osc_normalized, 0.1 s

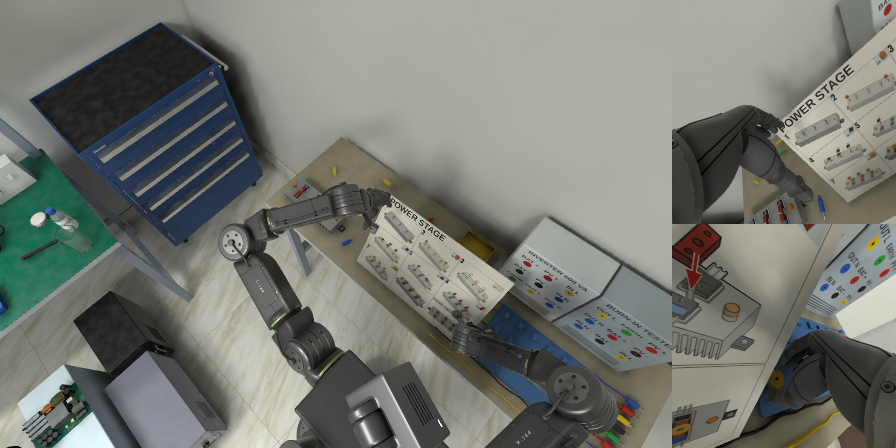R 453 -97 32, 0 0 -100, 77 -64 0, 35, tips 13 16 104, 17 63 105, 3 64 105, -10 64 102, -23 65 92. L 448 331 312, 0 0 -100, -100 0 0, 81, tips 13 10 103, 18 -89 104, 3 -90 105, -11 -90 102, -24 -88 86. Base. Camera 50 20 1211, 30 37 -88, 70 -71 -7

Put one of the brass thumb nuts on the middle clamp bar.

[-0.001, 0.000, -0.015, 0.000, 0.000, 0.000, 0.14, 0.000, 0.000, 0.000, 0.000, 0.000, 0.000, 0.000, 0.000, 0.000, 0.000, 0.000, 0.000, 0.000, 0.000, 0.000, 0.000, 0.000, 0.000, 0.000, 0.000, 0.000, -1.00, 0.000, 0.000, 0.000, 0.000, 0.000, 0.000, 0.000, 0.000, 0.000, 0.000, 0.000, 0.000, 0.000, 0.000, 0.000, 0.000, 0.000, 0.000]
